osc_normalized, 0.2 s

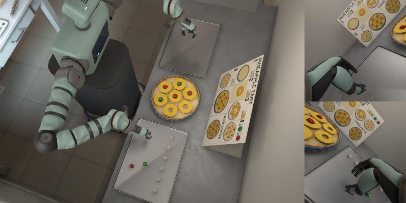R 435 -334 76, 0 0 -100, 100 -3 0, 34, tips 12 16 105, 20 63 106, 6 62 105. L 503 242 135, -1 0 -100, -100 0 1, 24, tips 13 -14 105, 13 -65 106, 5 -37 62. Base. Camera 694 -605 1293, -20 34 -92, 94 32 -9

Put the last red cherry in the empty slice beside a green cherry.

[-0.027, -0.308, -0.032, 0.004, -0.001, -0.072, 0.16, 0.000, 0.000, 0.000, 0.000, 0.000, 0.000, 0.000, 0.000, 0.000, 0.000, 0.000, 0.000, 0.000, 0.000, 0.000, 0.41, 0.000, 0.000, 0.000, 0.000, 0.000, 0.000, 0.000, 0.000, 0.000, 0.000, 0.000, 0.000]
